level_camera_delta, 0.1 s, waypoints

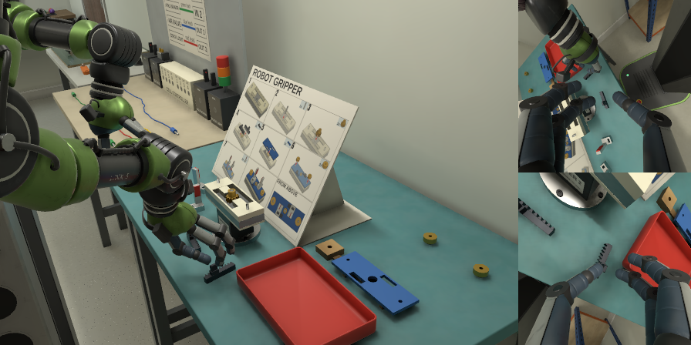R -132 536 742, 46 87 16, 86 -39 -34, 25, tips 0 -11 145, 12 41 147, -12 23 147. L -264 393 830, 36 81 -46, -89 44 9, 33, tips 0 20 146, 12 -40 147, -12 -20 147. Base. Camera 584, -3 45 89, 100 7 0

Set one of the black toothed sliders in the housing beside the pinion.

R502519505500501501499t500500500i500500500m500500500 L500500500500500500499t500500500i500500500m500499499 B500500500
